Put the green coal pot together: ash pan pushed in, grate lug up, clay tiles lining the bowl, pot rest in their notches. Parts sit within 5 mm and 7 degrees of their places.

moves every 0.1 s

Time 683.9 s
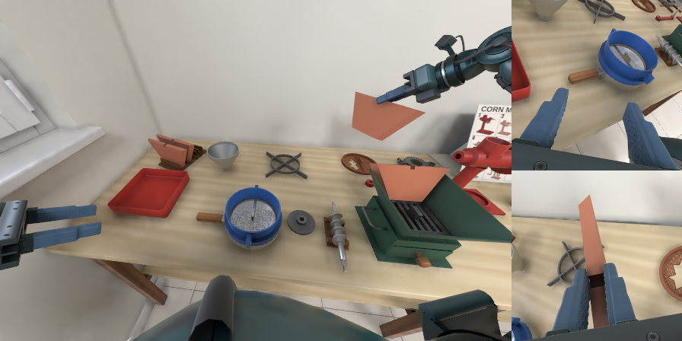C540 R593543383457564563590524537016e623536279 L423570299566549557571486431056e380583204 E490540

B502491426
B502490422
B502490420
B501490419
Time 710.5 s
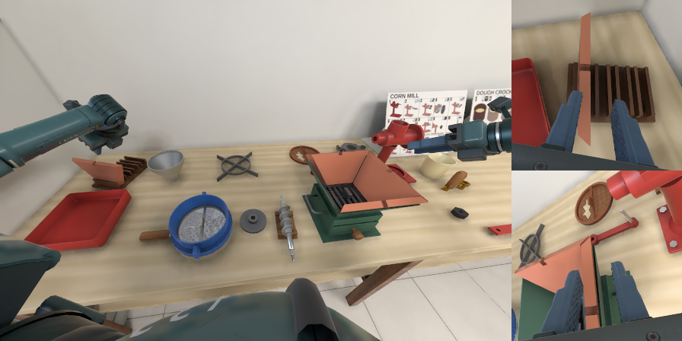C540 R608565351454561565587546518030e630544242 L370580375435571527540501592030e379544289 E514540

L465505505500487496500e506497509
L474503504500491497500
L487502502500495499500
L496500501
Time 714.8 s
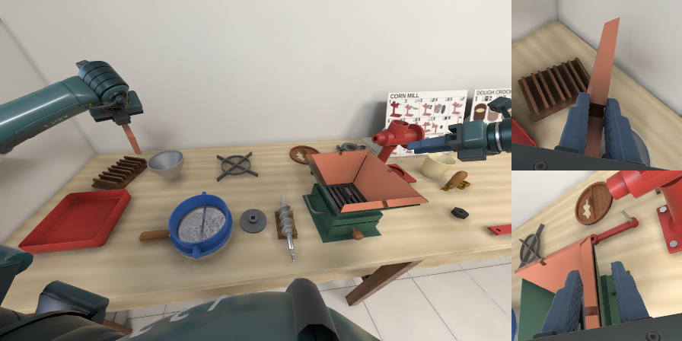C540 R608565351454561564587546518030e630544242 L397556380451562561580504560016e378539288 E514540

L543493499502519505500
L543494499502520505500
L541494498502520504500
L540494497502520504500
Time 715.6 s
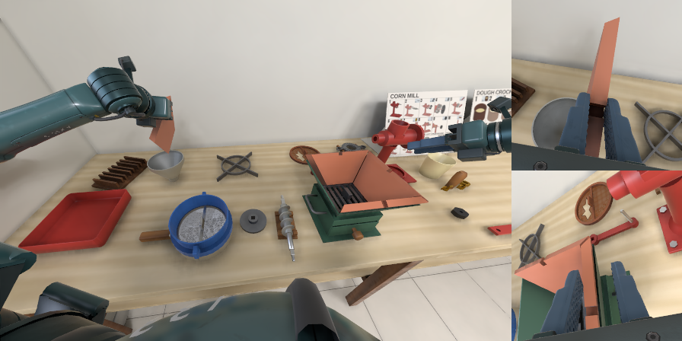C540 R608565351454561564587546518030e630544242 L431552377486555583599513508016e378539288 E514540

L534495494503520504500
L534496493502519504500
L533495492502519504500
Re500501500 L532496492503520504500e499497498
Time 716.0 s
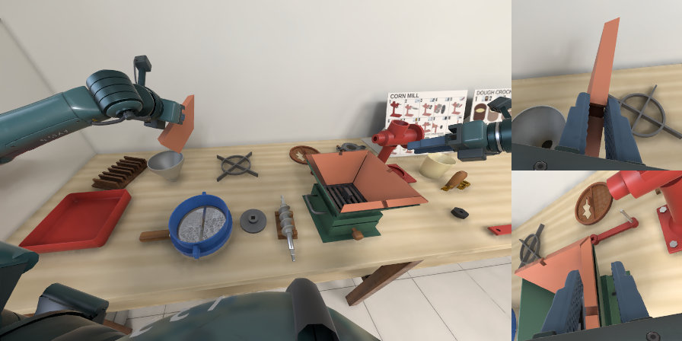C540 R608565351454561564587546518030e630544241 L444551374507552585596518480016e378540288 E514540

L531496492503520504500e498497496
L530496491502520504500
L530496491502520503500
L529495491503520503500
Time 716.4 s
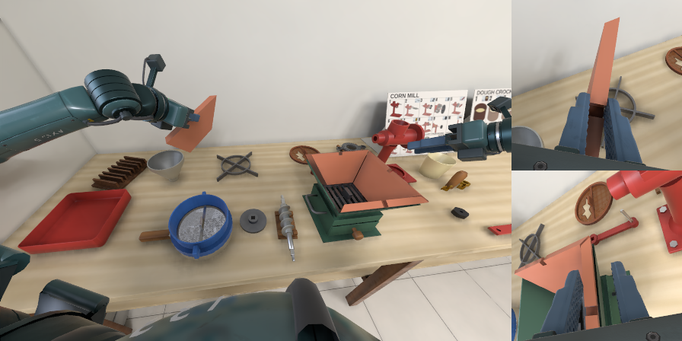C540 R608565351454561564587546518030e630544242 L457550370529551581586524454016e378539287 E514540

L529496490503519503500
L529496490503519504500
L529497490503520504500
L528497489503520503500
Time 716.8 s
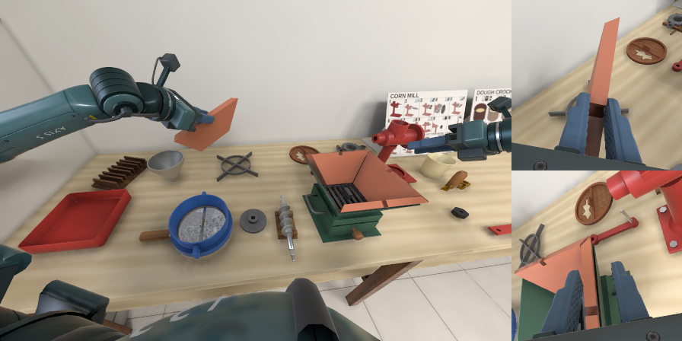C540 R608565351454561564587546518030e630544242 L469549366549550572568530433016e378539289 E514540

L527497489503519503500
L527496489503519503500
L528496489503520503500
L528497488503520503500e508497510
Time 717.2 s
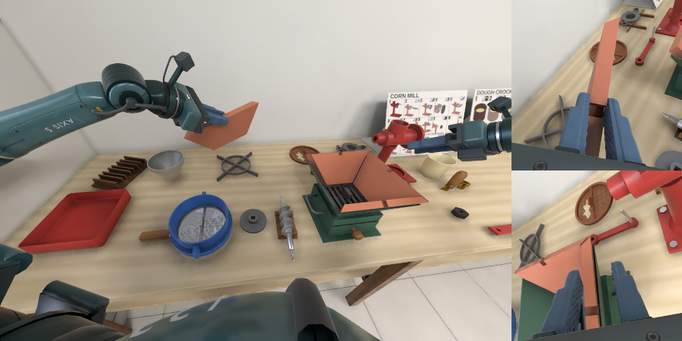C540 R608565351454561564587546518030e630544242 L481548362565550557545535418016e381539293 E514540

L528498488503520503500e510495512
L527497488503519503500e511498514
L527498488503520503500e511501514
L526497489503520502500
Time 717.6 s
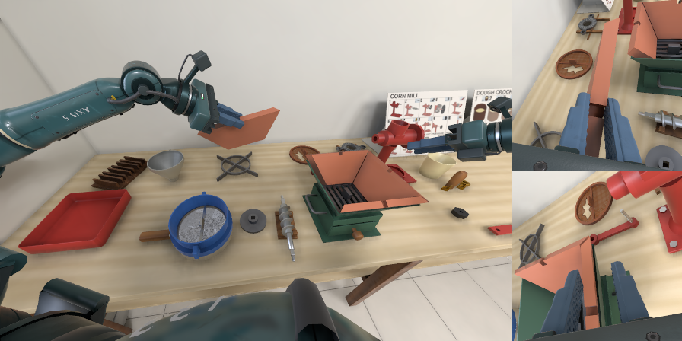C540 R608565351454561564587546518030e630544242 L492548356577552538518539410016e385538298 E514540

L526498489503520502500
L526498488504519502500
L526498488504519502500
L525498489504519501500
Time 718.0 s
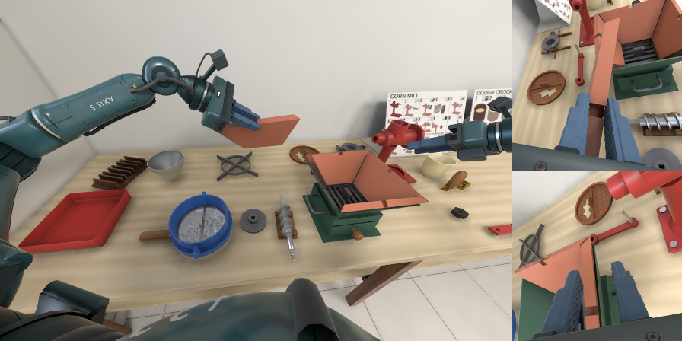C540 R608565351455561564587546518030e630544242 L503547352583553517491543410016e393539306 E514540

L524499489504520501500
L523499489504520502500
L523498489504520502500
L522498489503519501500
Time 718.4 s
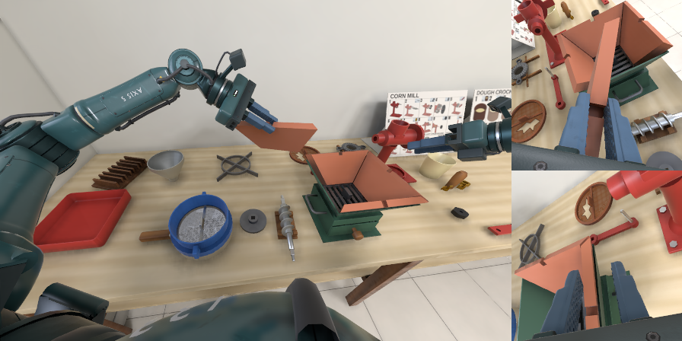C540 R608565351455561564587546518030e630544242 L513547347583555495464547419016e403541313 E514540

L521499489503519500500
L520500490503519500500
L520500490504520501500
L519500491504520501500
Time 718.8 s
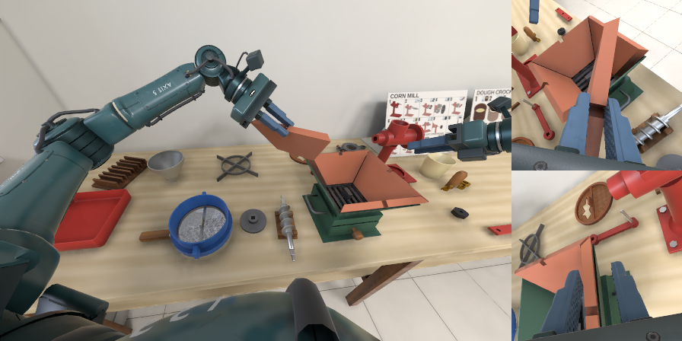C540 R608565351455561564587546518030e630544242 L521548342578557474442549434016e415542320 E514540

L519499491504519500500
L518500491503519500500
L518501491503520501500
L518501491503520501500
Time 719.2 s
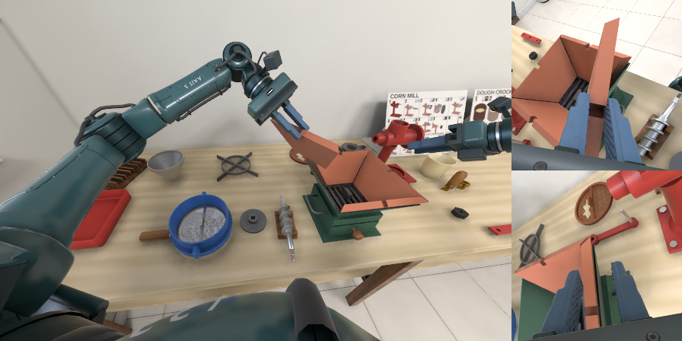C540 R608565351455561564587546518030e630544242 L529548339567560456426550456016e430541324 E514540

L519502491503519500500
L519503491503519500500
L518505492503519501500
L517507492503517501500
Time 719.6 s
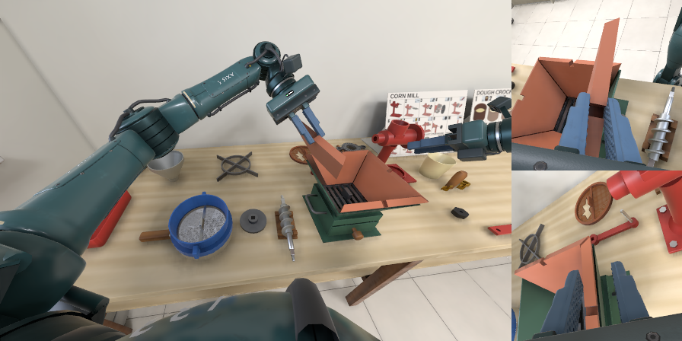C540 R608565351455561564587546518030e630544242 L536550335553562443417550477016e447539325 E514540

L513510494503513500500
L509510496502509499500
L504507498
L501502499500501500500
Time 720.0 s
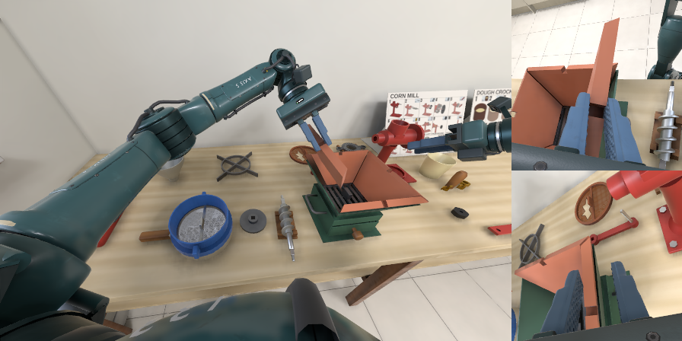C540 R608565351454561564587546518030e630544242 L540554333545564438414550491016e456539324 E514540

hold
hold
L502508500
L504518500500500500500
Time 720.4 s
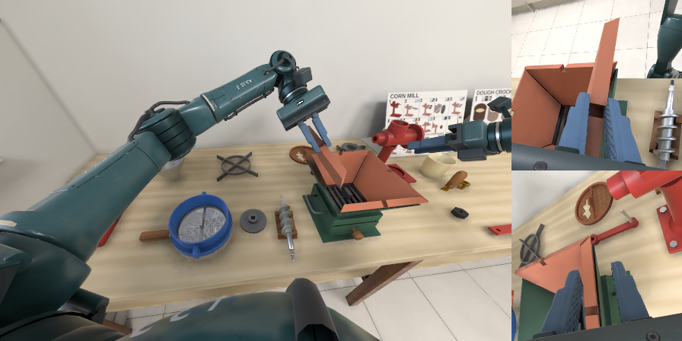C540 R608565351454561564587546518030e630544242 L540556333544565438414550491016e456539325 E514540

L505525499499500501500
L505526499
L504527500
L504528501e500510499
